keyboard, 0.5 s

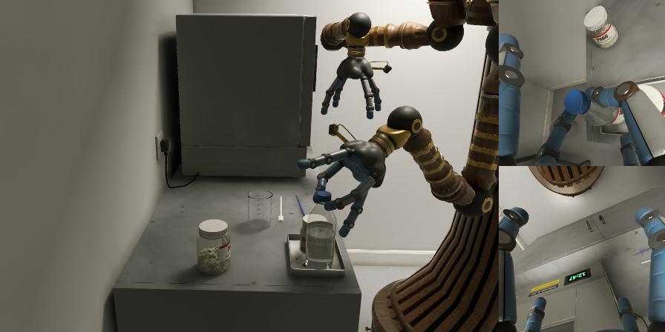R 364 331 1600, -1 100 -2, -93 -1 -35, 195, tips 0 -110 179, 109 0 179, 0 109 179, -109 0 179. L 179 423 987, -72 57 -40, -48 0 88, 22, tips 0 21 178, 122 0 175, 0 -21 178, -116 0 177. Camera 599, 0 32 95, 100 -1 0

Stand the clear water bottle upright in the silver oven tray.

L> d2 w1 thumb 0 20 11 index -6 0 5 middle -1 -28 17
